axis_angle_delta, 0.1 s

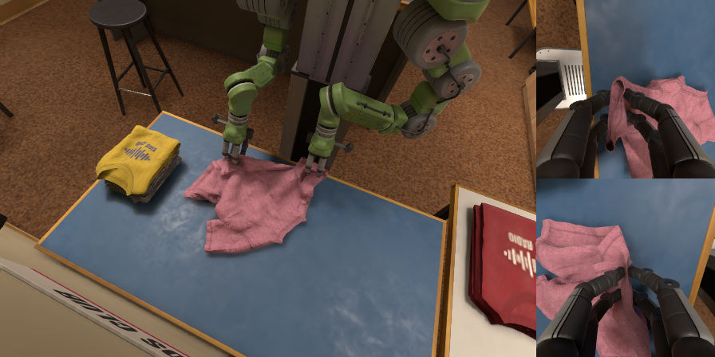R 294 -188 872, 25 0 -97, -97 0 -25, 0, tips 18 -6 148, 18 10 147, -18 6 148, -18 -10 147. L 239 78 890, 27 7 -96, 96 0 27, 0, tips 18 2 146, 18 -12 147, -18 -10 147, -18 5 148. Base. Camera 763 94 1615, -51 -17 -85, -40 91 6

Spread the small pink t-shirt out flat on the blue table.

right position: -0.4 -0.1 -1.1; rotation: -0.16 -0.99 0.00 2.8; gripper: 0.0; thumb: 0.0 3.0 -1.9; index: 0.0 -4.1 -2.8; middle: 0.0 -4.0 -2.9; ring: 0.0 3.9 -2.6
left position: -1.1 -0.1 -2.3; rotation: -0.46 -0.88 -0.11 4.5; gripper: 0.1; thumb: 0.0 -2.7 -1.8; index: 0.0 4.0 -2.6; middle: 0.0 3.9 -2.7; ring: 0.0 -4.0 -3.0
base: 0.0 0.0 0.0
